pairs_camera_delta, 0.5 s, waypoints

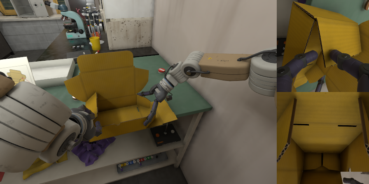R 7 79 576, -68 67 29, 26 59 -76, 126, tips 0 -83 140, 0 82 140. L -151 96 438, -3 12 99, -57 -82 8, 18, tips 0 19 146, 0 -16 147. Base. Head -12 38. Camera 462, 0 -79 -62

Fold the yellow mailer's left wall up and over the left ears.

R: position x=-1 y=+0 z=+0 rotation rx=-0.2 ry=+0.2 rz=+0.0 thumb thumb_x=+0 thumb_y=+16 thumb_z=+7 index index_x=+0 index_y=-22 index_z=+8 | L: position x=-10 y=+19 z=+5 rotation rx=-3.2 ry=+6.0 rz=+37.7 grip=+74 thumb thumb_x=+0 thumb_y=+45 thumb_z=-4 index index_x=+0 index_y=-28 index_z=+0 | base forward=+0 left=+0 turn_left=+0.0
